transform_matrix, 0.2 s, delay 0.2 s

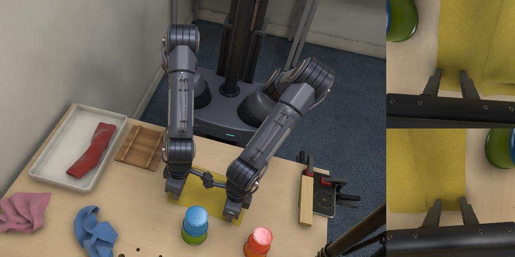R 529 -37 28, 0 0 -100, 100 0 0, 34. L 536 142 13, 0 0 -100, -100 0 0, 34. Base. Camera 1049 124 988, -63 -16 -76, -31 95 6
right matrix: 0.004 1.000 -0.005 0.529 1.000 -0.004 -0.004 -0.037 -0.004 -0.005 -1.000 0.028; gripper: 0.034
left matrix: 0.002 -1.000 0.002 0.536 -1.000 -0.002 0.002 0.142 -0.002 -0.002 -1.000 0.013; gripper: 0.034
base: 0.000 0.000 0.000

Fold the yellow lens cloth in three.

right matrix: 0.004 1.000 -0.002 0.533 1.000 -0.004 -0.003 -0.036 -0.003 -0.002 -1.000 0.011
left matrix: 0.002 -1.000 0.001 0.536 -1.000 -0.002 0.002 0.142 -0.002 -0.001 -1.000 0.013
